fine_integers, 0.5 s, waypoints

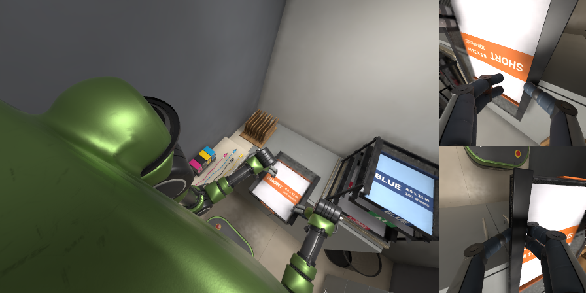R 458 -147 25, 5 41 -91, -13 91 40, 0, tips 0 -6 143, 12 11 143, -12 8 145. L 521 79 71, 35 -47 -81, -1 87 -50, 33, tips 0 27 145, 12 -24 146, -12 -23 146. Base. Camera 84 49 857, 39 38 -84, 70 -72 0
45840,-14689,2478,-1797,29907,6299,0,0,-558,14332,1151,1097,14305,-1152,807,14481,52096,7944,7125,-1421,27036,-7236,3292,0,2694,14461,1152,-2359,14631,-1151,-2257,14632,0,0,0

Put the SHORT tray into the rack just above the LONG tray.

45861,-14715,2605,-1807,29900,6359,0,0,1288,13375,1151,-882,13118,-1152,-1051,13445,55511,11142,6088,1403,26698,-7362,2003,0,2172,14520,1152,-2007,14635,-1152,-1956,14627,-1,1,-4
